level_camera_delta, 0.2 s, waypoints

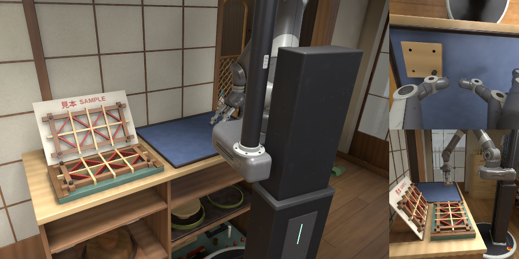R 215 554 1325, -4 100 -3, -82 -4 -57, 17, tips 0 -21 158, 30 125 157, 0 19 160, -30 124 157. Base. Camera 1432, 1 41 91, 100 -3 0

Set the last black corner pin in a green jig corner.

R530503527501500499501t500500500i500500500m500500500r500500500 B500500500
